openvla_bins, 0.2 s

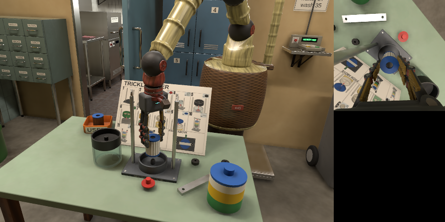R -52 101 859, -3 91 40, -83 20 -53, 52. Camera 572, 4 -92 -40

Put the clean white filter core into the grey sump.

128 140 134 128 128 128 79
